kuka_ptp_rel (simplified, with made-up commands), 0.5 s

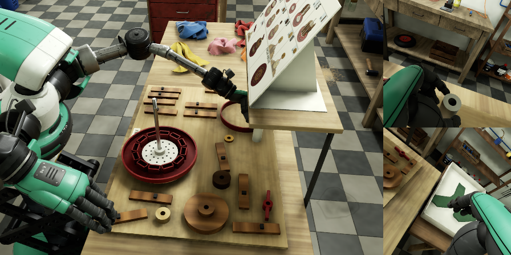R joints 154 84 -85 101 95 -106 18, 411 -427 322, 0 0 -100, 100 0 0, 96, tips 15 -12 123, 21 106 124, 4 106 125, -13 107 122, -28 104 102. L joints 115 36 -109 71 70 -26 103, 791 133 93, 39 -68 -62, -87 -50 1, 22, tips 15 -21 124, 15 -73 125, 7 -43 74, -10 -40 65, -21 -39 59. Torso joints 153. Base. Camera 652 -749 826, -8 75 -66, 99 10 -1

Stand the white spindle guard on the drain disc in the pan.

L: PTP_REL {A1 -0.69, A2 -0.06, A3 0.05, A4 -0.07, A5 -1.05, A6 0.40, A7 0.77}
L: GRIP(24.8)
L: SET_thumb({thumb_x -0.1, thumb_y 2.4, thumb_z 0.6})
L: SET_index({index_x 0.0, index_y -3.1, index_z 1.1})
L: SET_little({little_x 0.0, little_y 0.0, little_z 1.0})
